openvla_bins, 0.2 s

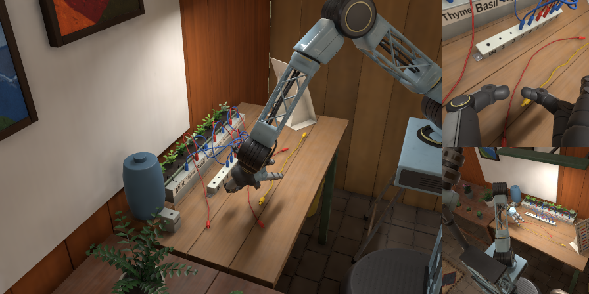R 86 133 1470, -4 41 91, 89 -39 22, 20, tips 0 -23 158, 30 125 157, 0 21 160, -30 125 157. Base. Camera 1750, -3 -86 -51

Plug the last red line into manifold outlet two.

136 142 107 88 135 123 33 128 128 128 128 128 128 128 128 128 128 128 128 128 128 128
